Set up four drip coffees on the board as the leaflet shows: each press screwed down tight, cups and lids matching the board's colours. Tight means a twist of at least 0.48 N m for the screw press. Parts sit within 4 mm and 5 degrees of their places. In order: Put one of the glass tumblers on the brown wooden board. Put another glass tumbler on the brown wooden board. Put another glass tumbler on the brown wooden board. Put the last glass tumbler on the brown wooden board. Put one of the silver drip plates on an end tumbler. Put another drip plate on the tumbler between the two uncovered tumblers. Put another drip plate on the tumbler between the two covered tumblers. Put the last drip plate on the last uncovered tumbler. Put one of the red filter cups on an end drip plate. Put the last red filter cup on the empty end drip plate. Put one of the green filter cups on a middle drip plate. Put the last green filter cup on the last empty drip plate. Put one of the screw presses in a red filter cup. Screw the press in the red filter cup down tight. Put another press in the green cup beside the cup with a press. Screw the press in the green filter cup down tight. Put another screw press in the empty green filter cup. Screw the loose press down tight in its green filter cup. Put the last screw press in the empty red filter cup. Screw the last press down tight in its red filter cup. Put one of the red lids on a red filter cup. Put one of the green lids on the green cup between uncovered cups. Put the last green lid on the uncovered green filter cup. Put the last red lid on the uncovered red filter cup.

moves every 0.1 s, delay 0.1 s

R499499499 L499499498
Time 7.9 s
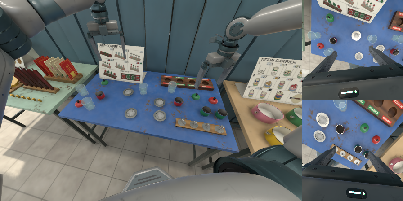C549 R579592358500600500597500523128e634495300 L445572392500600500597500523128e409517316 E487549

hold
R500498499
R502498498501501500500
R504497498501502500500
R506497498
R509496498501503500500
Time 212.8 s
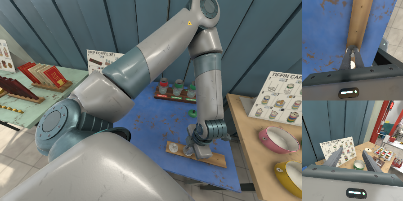C549 R658549286585525547549500413080e652527188 L550643288500600500509500400015e533516346 E544549

L499461534500473500500e456466520
L500461549500462500500e442476533
L501463561500453500500e431487542
L501466568500448500500e426502546
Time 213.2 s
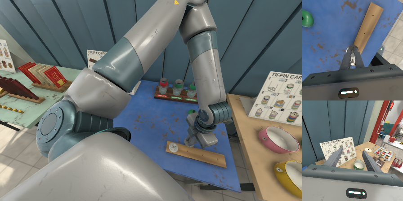C549 R658549286585524547549500413080e652527188 L550629300500600500540500408015e514505356 E544549

L500470571500446500500e428507541
L500473572500445500500e434507533
L500475572501445500500e440512528
L500476572501444500500e447510521
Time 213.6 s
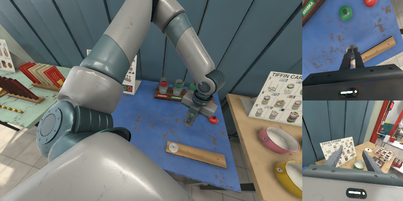C549 R658549286585524547549500413080e652527187 L551619323500600499586499449015e491507368 E544549

L500478571501444500500e453516519
L501479572501444500500e461513514
L501481572501445500500e469510510
L501482572501445500500e476511508
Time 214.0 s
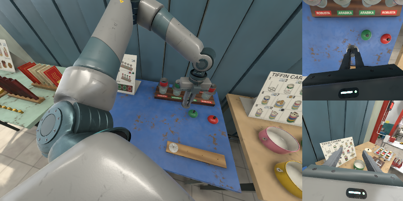C549 R658549286585524547549500413080e652527187 L551613344500600499600500504015e478510372 E544549

L501483571501445500500e481512507
L501485571501445500500
L501487569501446500500
L500490566501449500500
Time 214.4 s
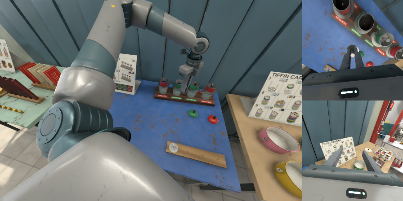C549 R658549286585524547549500413080e652527187 L552607368500600499578500563015e470514375 E544549

L500493556501457500500
L500496545501465500500e508502500
L500499532501475500500
L500502521501483500500
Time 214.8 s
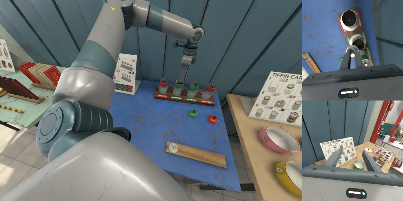C549 R658549286585524547549500413080e652527187 L552605388500600499535501594015e470515375 E544549

L500503512501490500500
L500503506
L500502502
hold
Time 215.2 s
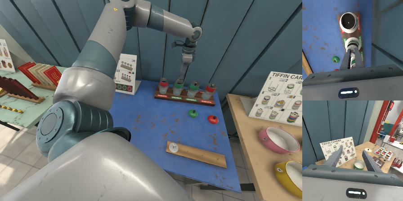C549 R658549286585524547549500413080e652527187 L552606394500600500519500598015e471516375 E544549

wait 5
L500499498
hold
hold
L499499499
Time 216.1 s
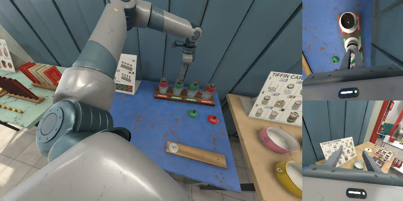C549 R658549286585524547549500413080e652527187 L552606394500600500519500598015e472516375 E544549

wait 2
R494502504500499500500
R487505510500498500500
R473513522500496500500e500502537
R461519534500495500500e499504556
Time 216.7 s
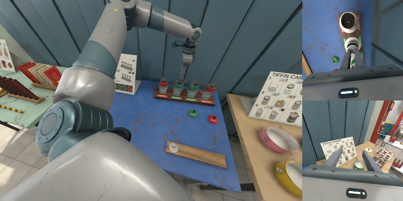C549 R656550287584525548549500413080e652527189 L552606394500600500519500598015e472516376 E544549

R450526544500494500500e496506573
R443529550500493500500e491510582
R440531553500492500500e485513585
R438532553500492500500e480518585
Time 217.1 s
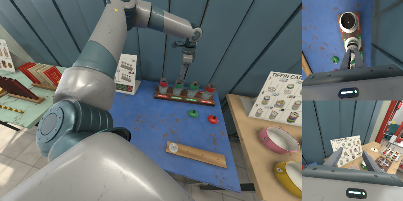C549 R642558300581524553555500416080e651529210 L552607394500600500519500598015e472516375 E544549

R438532553500492500500e474521583
R438533553500492500500e471523578
R439533553500491500500e468524571
R439533553500491500500e465526566
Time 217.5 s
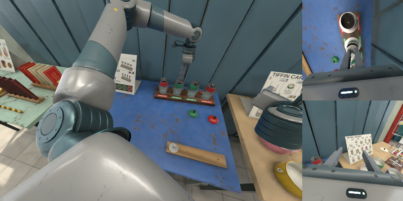C549 R622568318576525560562500422080e643534238 L552606394500600500519500598015e472516375 E544549

R439532553501491500500e461526562
R439533552500491500500e459525557
R439533552500491500500e457527552
R439533552500491500500e455527548
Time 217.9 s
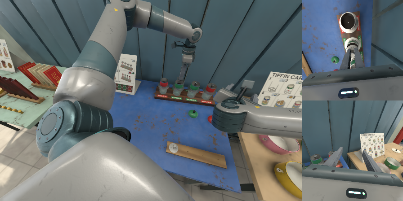C549 R601580336570524567569500428080e630543260 L552607394500600500519500598015e472516375 E544549

R439534552500491500500e455527544
R440534552500491500500e453525540 Le504502501
R440534551500491500500e452526536
R440535551500491501500e450527533
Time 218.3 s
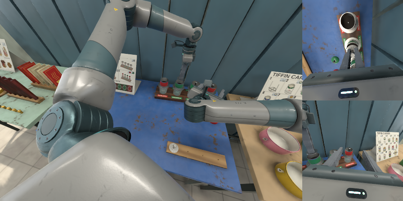C549 R581591354564524573575499434080e614551276 L552606394500600500519500598015e472516375 E544549

R440535551500491501500e449525530
R441536551500491501500e450525526
R445535547500491500500e451525522
R451533542500492500500e455527517
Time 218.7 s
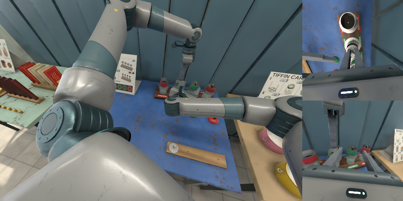C549 R561604371557524579581500441080e597560287 L552607394500600500519500598015e472516375 E544549

R464527530e468528509
R477521520500496501500e481531502
R489512509e493523498
hold
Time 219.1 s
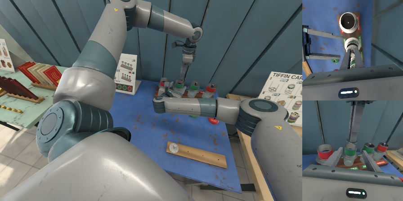C549 R547614383552524582585500447080e584569291 L552606394500600500519500598015e472516375 E544549

hold
hold
hold
hold
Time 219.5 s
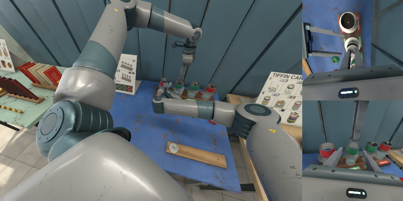C549 R546616384550525583585500448080e583573291 L552607394500600500519500598015e472516375 E544549

hold
R502499498
hold
R502499498
hold
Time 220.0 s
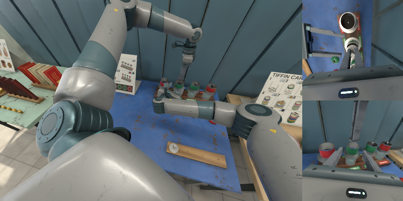C549 R546616384550525583585500448080e584573290 L552607394500600500519500598015e472516375 E544549

hold
hold
R503500503
R507501508
R513504517
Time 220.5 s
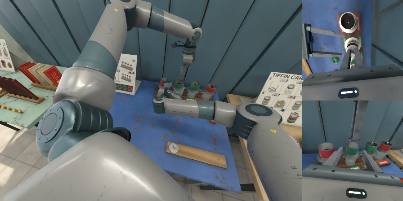C549 R547616385551525583585500448080e584573290 L552607394500600500519500598015e472516375 E544549

R516505523
R517506524e497502501
R515505522
R511504516
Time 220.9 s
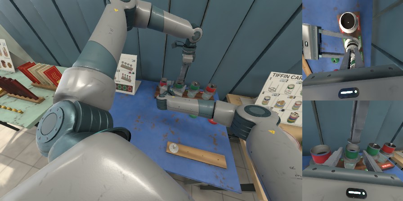C549 R552618392551525583585500448080e583574290 L552607394500600500519500598015e472516375 E544549

R508502512
R504501506
hold
hold
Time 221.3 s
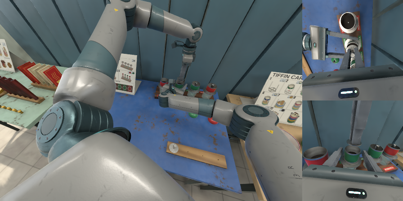C549 R555619397551525583585500448080e583574290 L552607394500600500519500598015e472516375 E544549

hold
R500498499500500500469
hold
hold
hold
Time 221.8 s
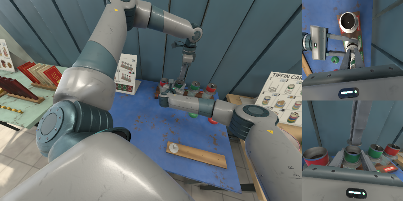C549 R555619397551525583585500448057e583574290 L552607394500600500519500598015e472516375 E544549

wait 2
R500499498 L500506498
L500514498
L500524498
L500528499e507515504
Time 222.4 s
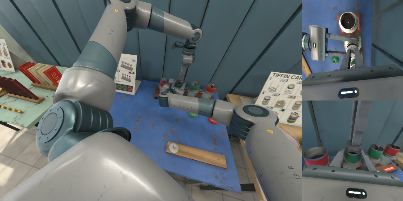C549 R554619397551525583585500448057e583574290 L552609394500600500519500598015e473518376 E544549

L500527499e507513503
L500522499
L500515498
L500511498
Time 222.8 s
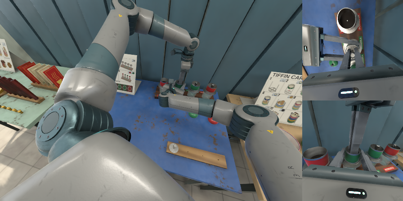C549 R554619397551525583585500448057e583574290 L552618394500600500519500598015e474521376 E544549

hold
hold
hold
L500499499500523500500e493524507
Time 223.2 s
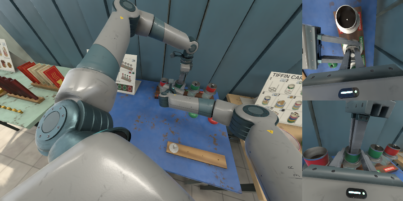C549 R555619397551525583585500448057e583574290 L552620393500600500519500598015e475522377 E544549

L500499499500546500500
L499499500500565500500
L499499500500571499500
R500498499 L499499500500573500500
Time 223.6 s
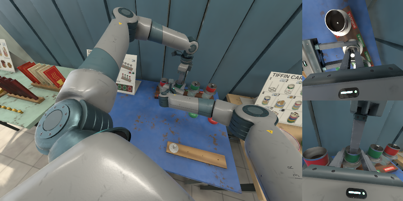C549 R555619397551525582585500448057e583574290 L552621393500600500556500583015e472529378 E544549

L500499499500573500500e499512502
R500498499 L500499500500573500500
R500498499501500500500 L500499499500573500500e500507501
L499499499500573500500
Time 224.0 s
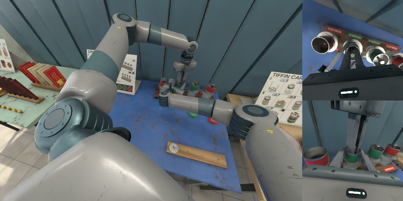C549 R554619397551525583585500448057e582574290 L552620394500600500600500504015e471533379 E544549

L499499499500573500500
L499499498500573500500e499507501
L500499499500573500500
L500499499500573500500
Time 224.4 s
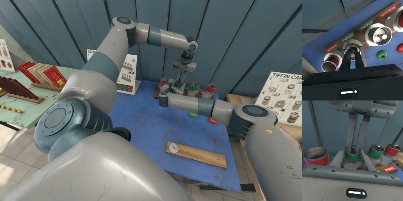C549 R554619397551525583585500448057e582574290 L552621394500600500569500428015e470535380 E544549

L500499499500573500500e501508501
L500499499500573500500
L500499498500573500500e502507501
L500499498500573500500
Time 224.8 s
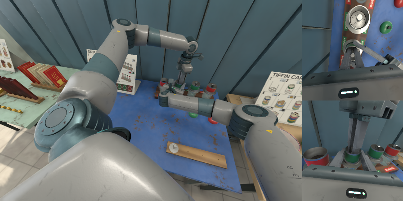C549 R554619397551525583585500448057e582574290 L552620394500600500503500400015e470537380 E544549

L500499498500573500500e501504500
L500499499500573500500
L499499499500573500500
L500499499500573500500e502507501
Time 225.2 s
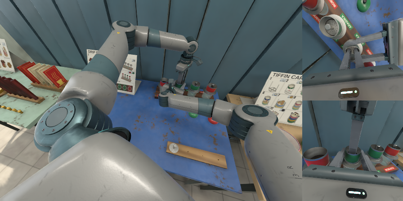C549 R554619397551525583585500448057e582574290 L552620394500600500427500431015e469538380 E544549

L499499499500573500500
L500499499500573500500e501503500
L499499498500573500500
L500499498500573500500
